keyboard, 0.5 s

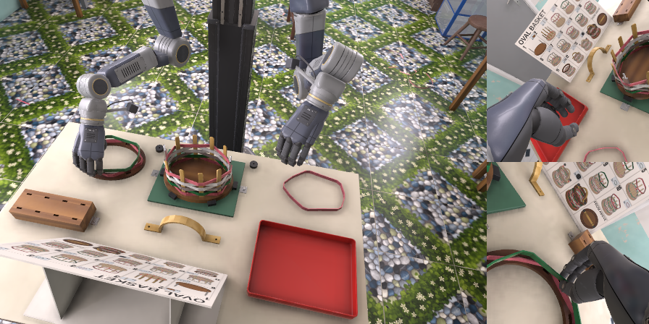R -364 778 585, -17 98 -9, 14 -7 -99, 0, tips 15 39 124, 21 54 125, 4 54 125, -13 49 122, -28 51 109. L 154 596 526, 0 100 0, 64 0 77, 17, tips 15 -31 124, 21 -63 126, 4 -63 125, -13 -64 121, -27 -66 109. Base. Camera 813, 6 77 63, 100 -7 0

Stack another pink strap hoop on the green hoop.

R> r1 z8 thumb 0 -5 0 index 0 5 0 middle 0 5 0 ring 0 10 0 little 0 10 0
